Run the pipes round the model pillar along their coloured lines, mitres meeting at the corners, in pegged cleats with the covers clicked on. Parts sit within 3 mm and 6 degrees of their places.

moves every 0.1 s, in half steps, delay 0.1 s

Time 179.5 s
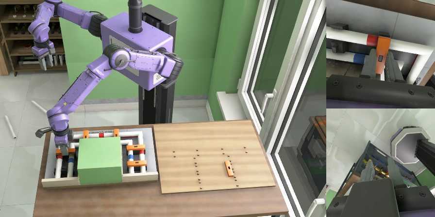C544 R366791621500600501559500581031e362752703 L404825514500600499489501599021e460728560

hold
hold
L501496502
L501472502
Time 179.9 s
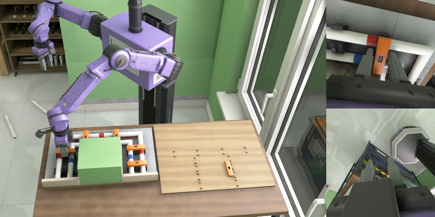C544 R366791621500600501559499581031e362752703 L404826514501600499489501599033e460728560

L504442501500502500500
L518404497500508500500
L537376493500516500500
L574376488500530500500
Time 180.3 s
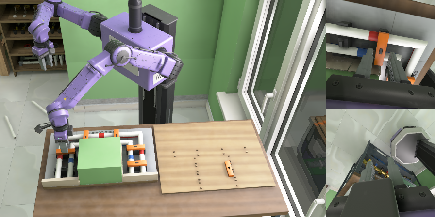C544 R366792621500600501559499581031e362752703 L407813513500600499493501600033e464721562

L608392485500544500540
L641430481502556499540
L660462477502566499540
L670490474502570499526e617434478
